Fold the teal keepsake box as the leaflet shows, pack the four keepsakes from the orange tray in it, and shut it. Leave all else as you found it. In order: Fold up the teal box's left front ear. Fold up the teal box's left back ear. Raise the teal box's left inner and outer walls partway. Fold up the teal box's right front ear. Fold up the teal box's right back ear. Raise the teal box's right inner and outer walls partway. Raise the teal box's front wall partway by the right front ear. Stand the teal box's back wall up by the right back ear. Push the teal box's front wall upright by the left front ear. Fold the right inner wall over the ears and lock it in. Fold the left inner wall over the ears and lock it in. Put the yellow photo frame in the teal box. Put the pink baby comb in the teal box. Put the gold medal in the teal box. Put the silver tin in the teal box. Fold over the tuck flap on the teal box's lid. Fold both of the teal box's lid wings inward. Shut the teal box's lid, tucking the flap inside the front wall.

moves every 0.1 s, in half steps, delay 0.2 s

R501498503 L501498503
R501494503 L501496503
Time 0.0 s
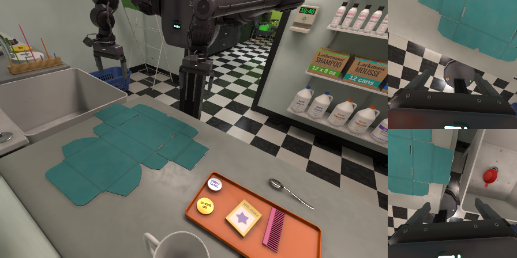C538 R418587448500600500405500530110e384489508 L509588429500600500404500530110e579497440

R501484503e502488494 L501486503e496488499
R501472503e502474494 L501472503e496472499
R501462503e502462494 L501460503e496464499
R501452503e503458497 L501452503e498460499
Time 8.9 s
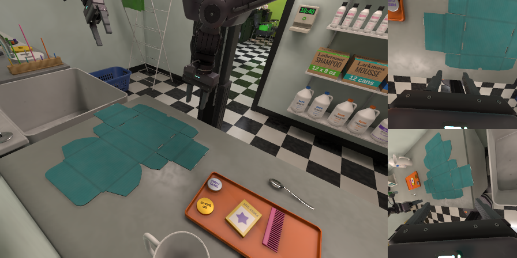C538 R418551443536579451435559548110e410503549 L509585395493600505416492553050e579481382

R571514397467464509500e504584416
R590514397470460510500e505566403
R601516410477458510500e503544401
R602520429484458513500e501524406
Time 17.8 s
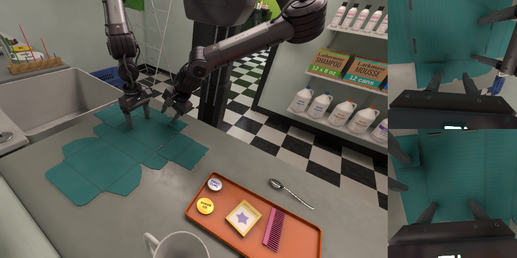C538 R455617403511599493447500415080e425508467 L483612412464590523424457549050e570510386

L531436473489498489500e516448485
L533430457485498488500
L526442442483500487500
L509464424486500486500
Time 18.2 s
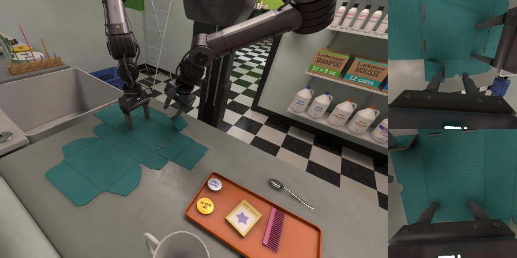C538 R455617403511599493447500415080e425508467 L488601406470594515421466551050e574501383

L494486410486498486500
L484498406484498485500e454480497
L482500406483500487500e449482500
L484500406485500488500e450488502
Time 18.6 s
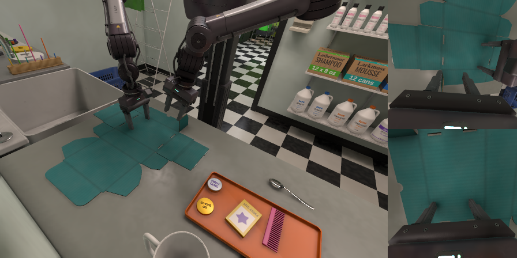C538 R455617403511599493447500415080e425508467 L488596388479598504418480554050e569495382

L486502407488498491500e454492504
L484502406493500495500
L486506407
L489530421498500499500
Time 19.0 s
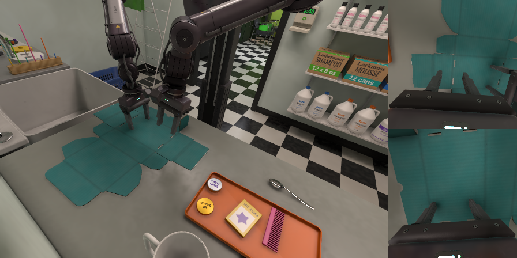C538 R455617403511599493447500415080e425508467 L485596367486599496417490555050e559493383

L490556441
L494578466
L497586486
L499568497
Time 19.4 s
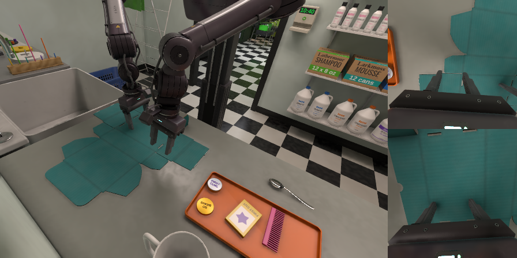C538 R455617403511599493447500415080e425508467 L483607353486599496417491555050e550501386

L497540501
L494516504
L488506508
L483502511
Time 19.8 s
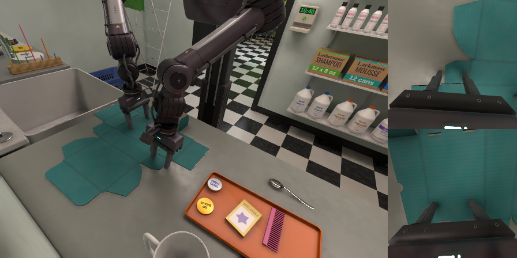C538 R455617403511599493447500415080e425508467 L482617353486599495417491555050e545508390

L483502511
L486498510
L486492510e494490500
L486484510
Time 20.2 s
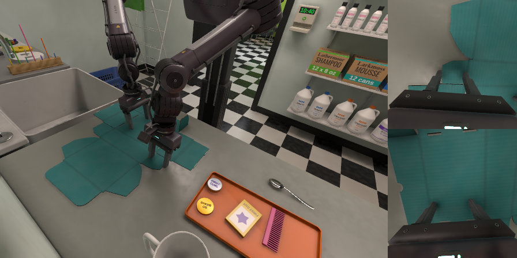C538 R455617403511599493447500415080e425508467 L481617354487599494416492554051e544508391

L486478510
L482472513
L479466516
L471462521
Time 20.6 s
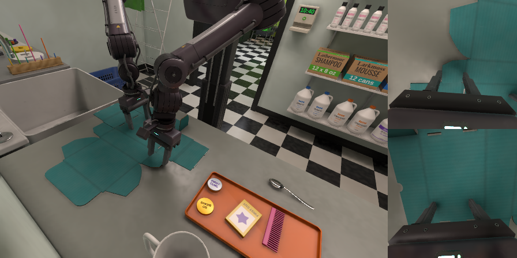C538 R455617403511599493447500415080e425508467 L481612354487599494417493555051e545504389

R501526503 L460460526505500504500
L448464536508502512500
L439472541514504520500
L437492542517504523500
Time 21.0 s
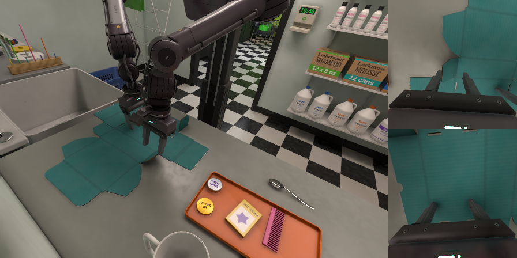C538 R455617403511599493447500415080e425508467 L474603358485599496417489555051e545500388

L439512541515502523500e496518505
L448530536515502523500
L459542529514504520500
L469540520512504519500
